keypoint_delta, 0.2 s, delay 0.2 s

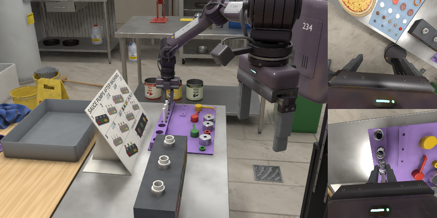R 8 726 1583, 0 100 0, 99 0 -16, 21. L 164 304 547, 0 100 0, -29 0 96, 110. Base. Camera 1601, -1 44 90, 100 2 0

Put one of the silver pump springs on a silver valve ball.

R500500500510500499490501502 L500500500499500500499500500 B500500500
